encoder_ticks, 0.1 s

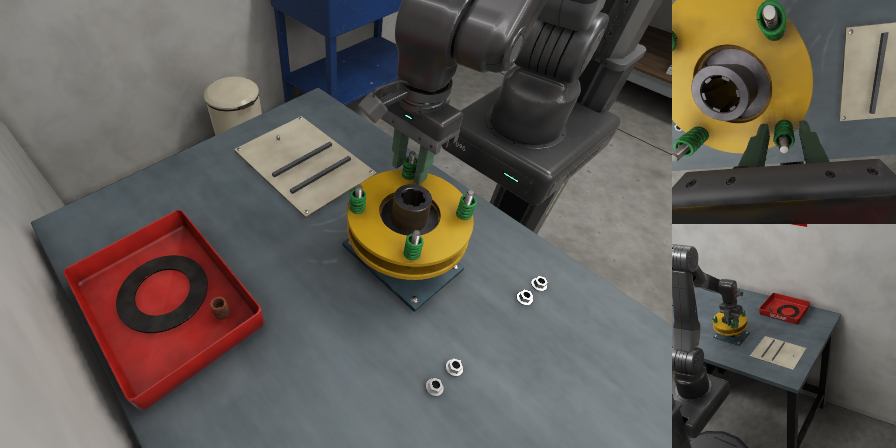R joints -10 24 106 0 51 11, 439 2 137, 0 0 -100, -1 -100 0, 36. Torso joints 493. Base. Camera 843 299 581, -41 -49 -77, -76 65 -1
1932,2317,3251,2046,2626,2171,36,493,0,0,2048

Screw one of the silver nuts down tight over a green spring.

1931,2302,3243,2046,2649,2172,36,493,0,0,2048
